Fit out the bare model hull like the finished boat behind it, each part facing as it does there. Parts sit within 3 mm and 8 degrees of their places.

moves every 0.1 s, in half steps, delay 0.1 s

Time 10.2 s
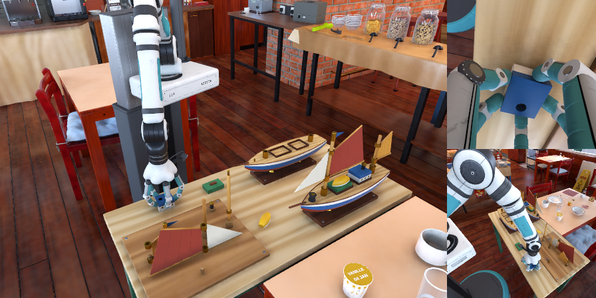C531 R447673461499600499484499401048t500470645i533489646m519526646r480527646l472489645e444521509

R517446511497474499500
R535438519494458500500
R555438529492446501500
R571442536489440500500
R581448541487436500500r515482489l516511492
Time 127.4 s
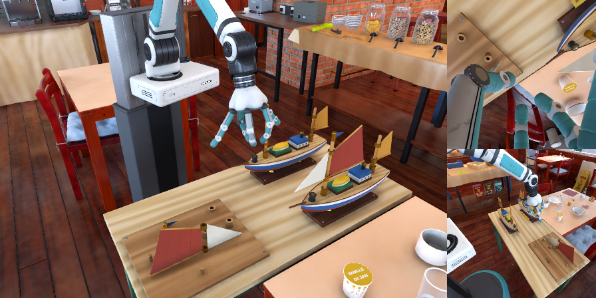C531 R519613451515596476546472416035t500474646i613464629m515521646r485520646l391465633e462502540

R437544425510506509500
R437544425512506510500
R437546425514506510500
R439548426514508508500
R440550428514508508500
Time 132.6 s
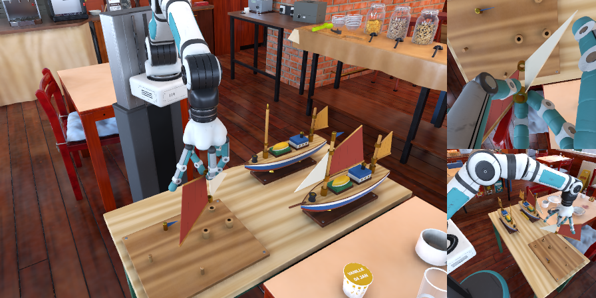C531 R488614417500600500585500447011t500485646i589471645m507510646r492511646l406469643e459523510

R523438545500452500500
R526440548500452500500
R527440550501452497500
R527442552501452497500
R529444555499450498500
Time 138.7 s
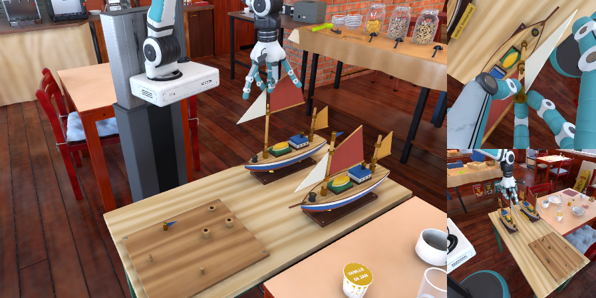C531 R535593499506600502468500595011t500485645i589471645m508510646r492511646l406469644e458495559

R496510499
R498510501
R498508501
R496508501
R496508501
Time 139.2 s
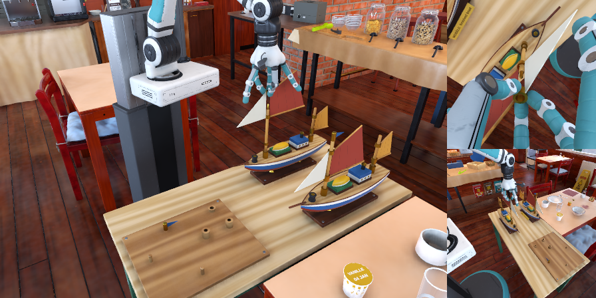C531 R535596499506600502468500595011t500485645i589471645m508510646r492511646l406469644e459495558

R496510499
R497510499
R497510499
R496508501
R496510501
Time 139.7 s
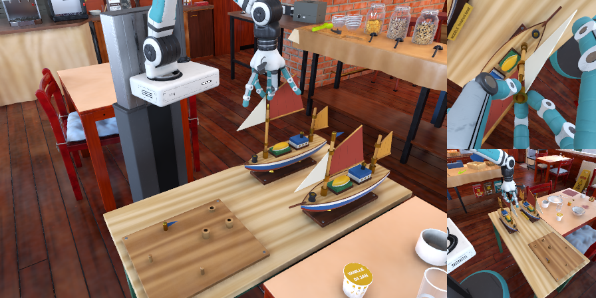C531 R535599499506600502468500595011t500485645i589471645m508510646r492511646l406469644e460495558

R496510501
R498510501
R497508499
R496508499
R496510501
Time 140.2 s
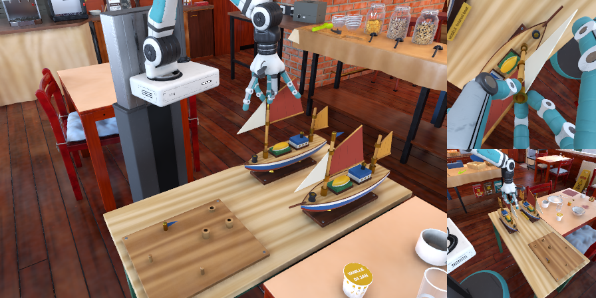C531 R535602499506600502468500595011t500485645i589471645m508510646r492511646l406469644e461496557

R498510501
R497508499
R497508499
R496510501
R496508501
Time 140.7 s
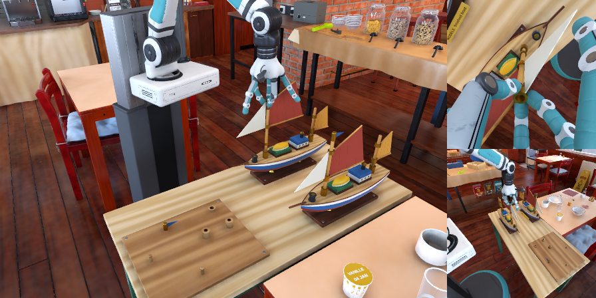C531 R535605499506600502468500595011t500485645i589471645m508510646r492511646l406469644e462496556

hold
hold
hold
R497500499
R499504498501500502500
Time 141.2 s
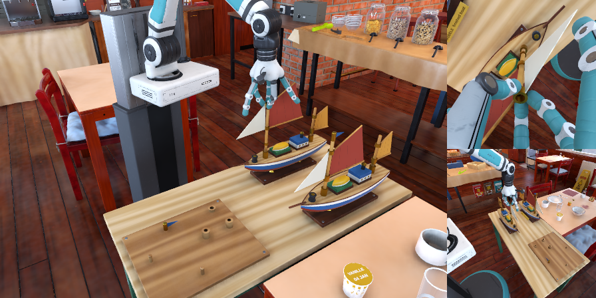C531 R535607499506600502468500595011t500485645i589471645m508510646r492511646l406469644e462496556

R499508498
R500508500
R498506501500500500500
R496504501
R496504499
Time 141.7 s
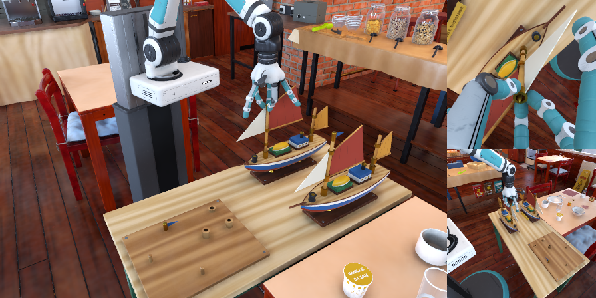C531 R535609499505600502468499595011t500485645i589471645m508510646r492511646l406469644e464497555

R497504499
R498506501
R498506501
R496506501
R496506501
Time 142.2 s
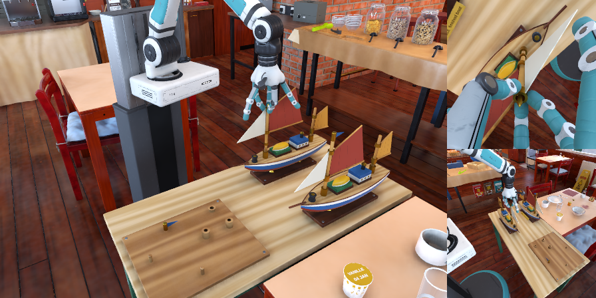C531 R535611499505600502468499595011t500485645i589471645m508510646r492511646l406469644e465497554

R498508501
R500510500501500502500
R498510501
R498508501498500501500
R498508501
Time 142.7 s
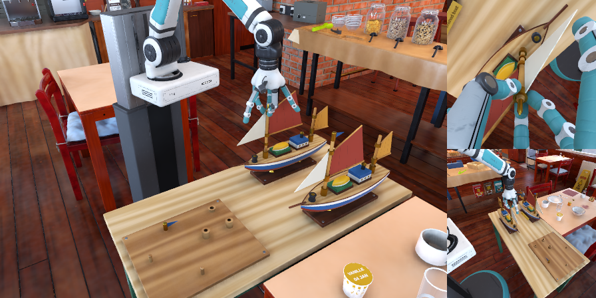C531 R535614499503600502468499595011t500485645i589471645m508510646r492511646l406469644e466498553

R498508501
R498510501501500502500
R498510501
R498508501
R498508501
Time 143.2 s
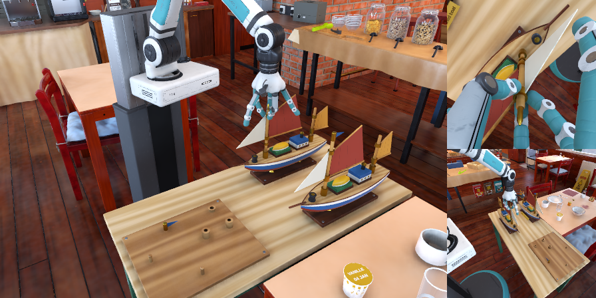C531 R536617499502600502468499595011t500485645i589471645m508510646r492511646l406469644e468499552

R498508501498500501500
R498508501
R498508501
R498510501
R498508501
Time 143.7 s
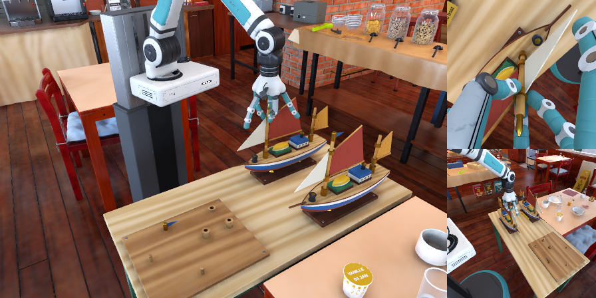C531 R536619499502600501468500595011t500485645i589471645m508510646r492511646l406469644e469500551

R498502501500500500500
hold
hold
Rt500508495m496494496r504493496l497499498
Rt500499500m500499500r500499500l499500500
Rm500501500r500501500
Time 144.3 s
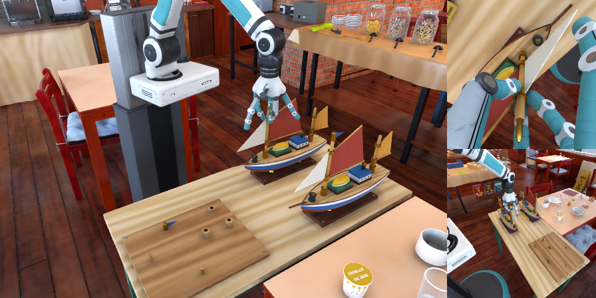C531 R536620499502600501468499595012t500485646i589471645m508511646r492511646l406469644e469500551

Rm501501500r499501500
Rt500500499
Rt500499500i502500499m501501500r499501500
Rt500495500i506498497m504505500r496505500l496499497
Rt500489501i514495492m507509500r494508500l490497493
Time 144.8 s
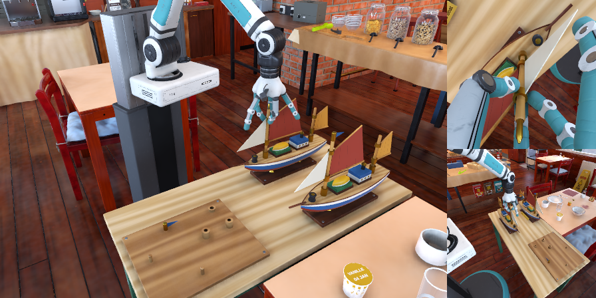C531 R536620499502600501468499595017t500482646i590471644m509512647r490513646l405469643e469500551

Rt500492501i516495490m506508500r495507500l490497493
Rt500496500i515495490l490497492
Ri510497493m501502500l492497493
Rt500501500i506498495l492497493
Ri503499497l494498495
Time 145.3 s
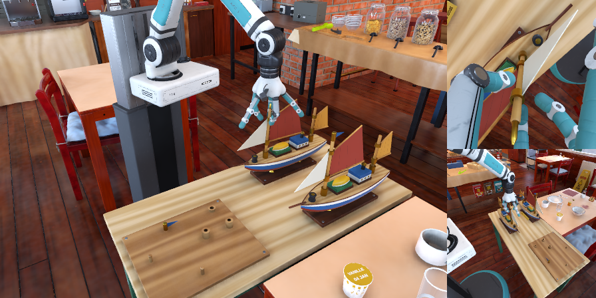C531 R536620499502600501468499595035t500474646i610464632m515521646r485520646l393465634e469500551

hold
Ri503499497
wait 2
R497476499i503499497
R497452499
R496442501
R496444501
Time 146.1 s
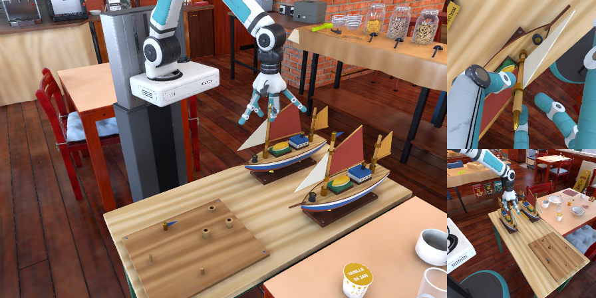C531 R536617499502600501468500595035t500475646i611464631m515521646r485521646l387463629e468499553

R497442499500506500500
R497438497500514500500
R492432495499526498500
R486428490496538495500t500501500i501500499m499499500r501499500
R472430481495548493500m500499500r501500500
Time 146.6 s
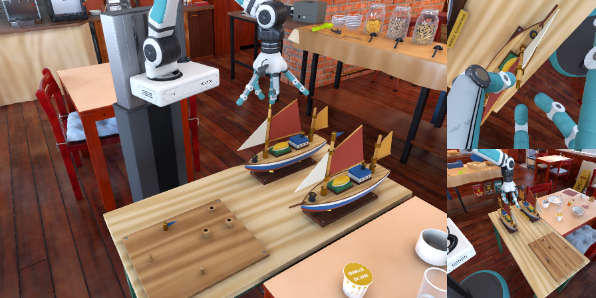C531 R536599498502600500479500598035t500475646i612464630m515521646r485521646l387463629e461496557

R457436471495552491500t500505498m498496498r503497498l501500501
R441450455494558489500t500501500m500499500r500499500l500500499
R428466443491562486500t500501500r500499500
R419486436490564484500t500506497i500500499m496496498r503495498l501501501
R415502435492564484500t500500501i502499498m500500501r500500501l498500498
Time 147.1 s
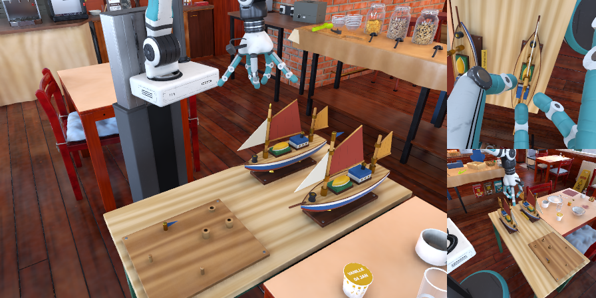C531 R524585489510599491530506595031t500477646i610464632m514519646r486519646l389464631e450492564

R417518435493566486500t500499500i503499497m500500501r500501500l497499497
R419528436493566486500t500504498i502499498m497496498r503497498l498499498
R424536438495564487500t500499501i503499497m500500501r500500501l496499496
R425538440497562486500t500501500m498498499r501499500l497499497
R430544443498560488500t500505498i500500499m497496498r503496498l500500499
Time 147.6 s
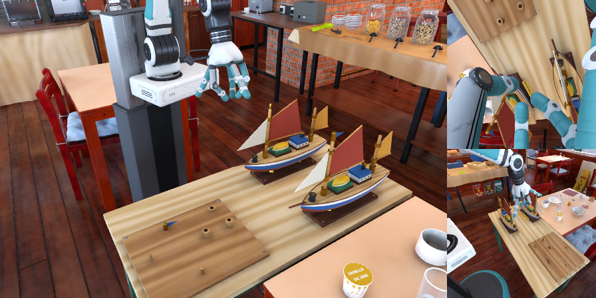C531 R502590471515596477580502560023t500481644i609464632m511516645r488516645l391465633e445492566

R433548446500558487500t500498501i504499496m501501501r499501501l498499498
R436550447502558489500i504499496
R437552449504558488500l497499498
R440554452504558488500i502499498l496499496
R440556454505558490500i502499498
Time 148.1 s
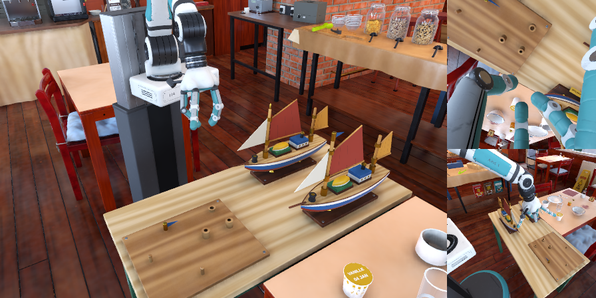C531 R484603456512595471599490508027t500479646i609465632m512517647r487517646l391465633e446493557

R442560453507556489500l496499497
R445564454508556486500i504499496
R446568456508558486500
R446572458510560486500
R449578459509562484500
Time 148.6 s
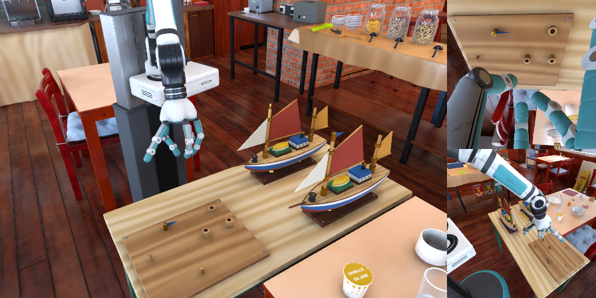C531 R469620443508596473587480455028t500478646i609465632m513517647r487518647l387464629e447499540

R452582462509562484500
R456586467511562483500
R461590469511564483500
R468592476511562483500
R474590482510560486500
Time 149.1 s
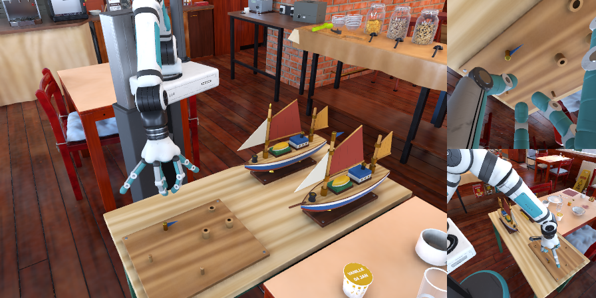C531 R456644433509597479543477413028t500478646i609465632m513517647r487518647l387464629e444512519

R481582490507552489500
R492568495505542490500
R497538499502526493500
R499510503
hold
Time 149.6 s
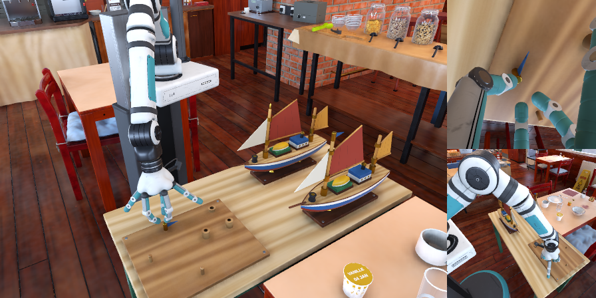C531 R452664429511598482500481402028t500478646i609465632m513517647r487518647l387464629e443524506

hold
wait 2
R501498504
hold
R501496504
hold
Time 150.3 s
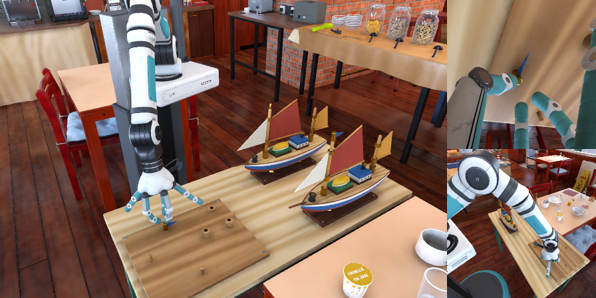C531 R453664430511598481500481402028t500478646i609465632m513517647r487518647l387464629e443524507

R501498502
hold
R501506502
R501520502501500502500
R499528503501498502500
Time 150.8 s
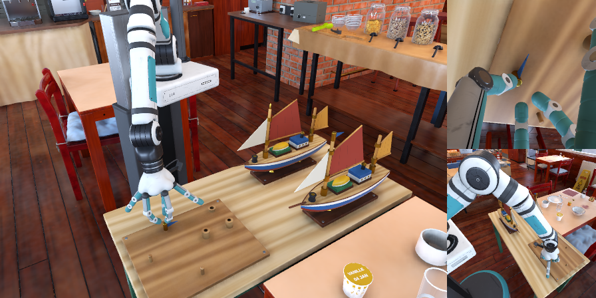C531 R453664430511598481500481402028t500478646i609465632m513517647r487518647l387464629e443524506

R499528503
R499522503t500503500m498497500r502497500
R501518502t500505500m497496500r503496500
R501514502m496495500r503496500
Rt500505500m496495500r503496500
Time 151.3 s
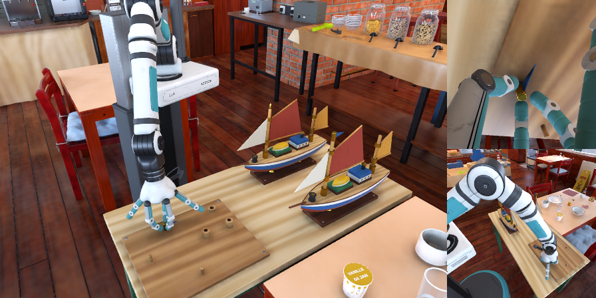C531 R453672430510598482501482402021t500482647i609465632m511515647r489515647l387464629e443529503

Rt500505500m496495500r503496500
Rt500505500m496495499r503495500
Rt500505500m496495499r503495499
Rt500501500m499498499r501498499
Rt500505497i503499498m497495497r503496497l502500502
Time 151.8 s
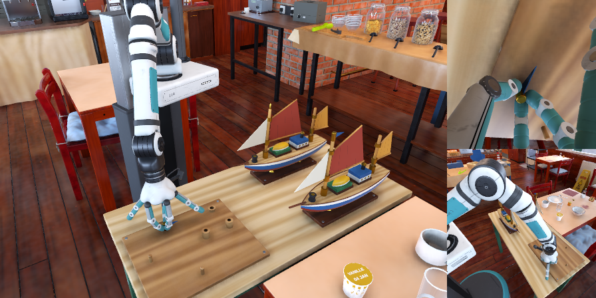C531 R453672430510598482501481402010t500487648i609465632m507510648r492511648l387464629e443529503

Rt500510493i499500500m494492494r506493494l506502505
Rt500513492i496501503m493490493r507491493
R499490503i494502505m493491493l506502505
R499472503i494502505l506502505
R499458503i494502505l506502505
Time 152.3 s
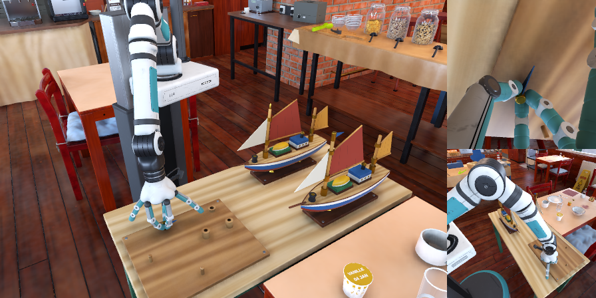C531 R453671430510598482501481402007t500488646i606466635m506508646r493510646l394466635e443529503

R501448502i494502504l506502504
R507436508498500501500i494502504l506502504
R520420518497502503500i494502504m494493495l507502504
R532412529497502503500i494502503l507502504
R544412539495500504500
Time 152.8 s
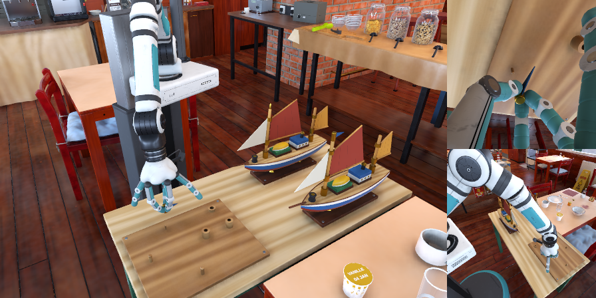C531 R456654432508598480500480402007t500488646i597468641m506508646r493510646l403469641e444518511

R553418547494500502500i497501502r506491494l505502503
R559424551494500502500i496501502l504501502
R562430554496500499500
R565434555i498501501
R567438556499500496500i498501501r505490494l502501500
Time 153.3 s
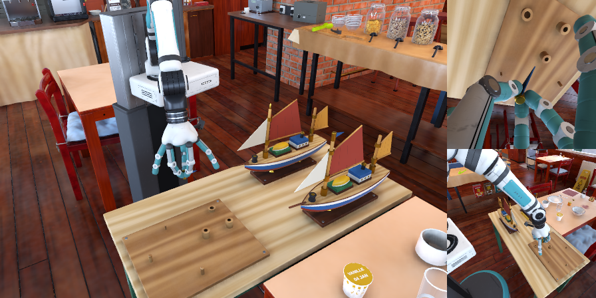C531 R471633445507597475501475403007t500488646i590470645m506508646r493510646l410470645e449504531

R568442558498500494500
R569446562500500494500
R571448561502498495500
R571450561505498496500
R571454561505500496500
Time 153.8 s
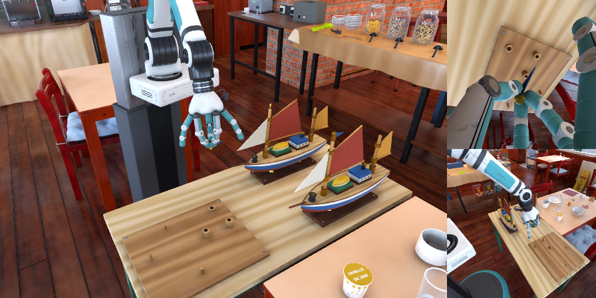C531 R489620459510596474500474403007t500488646i589471645m506508646r492510646l412471645e451496549

R573456561507500495500
R574456562508498497500
R576456562509498501500
R576460562510500505500
R576462562508500505500
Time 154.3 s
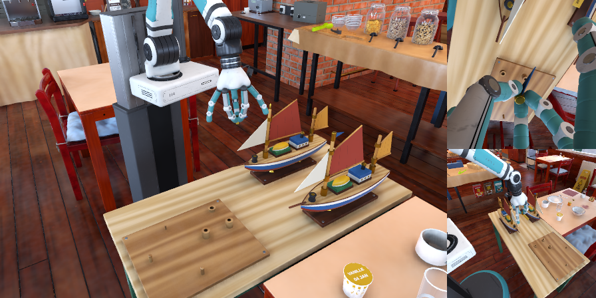C531 R512607478511597480500480402007t500488646i589471645m506508646r492510646l411471645e451493559

R576466564507500508500
R576468564507500508500
R576472562507500508500
R567480554505502507500
R550492544
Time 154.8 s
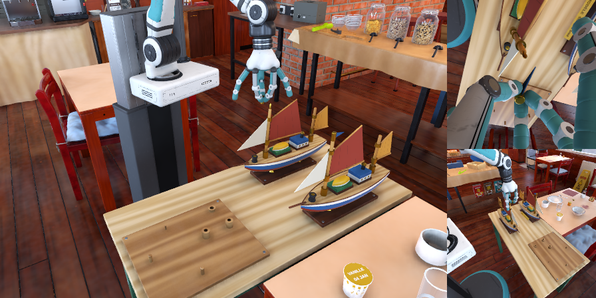C531 R533598495503599486501486401007t500488646i589471645m506508646r492510646l411471645e457494561

R529498528503500501500
R510500511
hold
hold
hold
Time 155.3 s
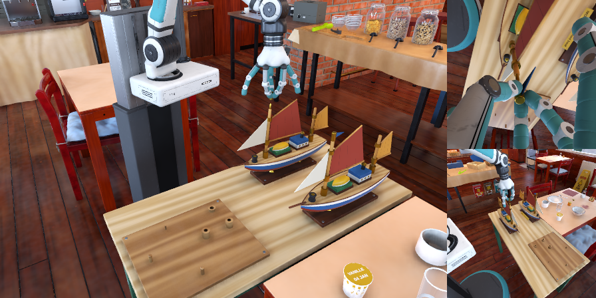C531 R539598500501599487501487401007t500488646i589471645m506508646r492510646l411471645e461495560

hold
R496498499
R493498498
hold
R495498498t499512492m496493495r506491494
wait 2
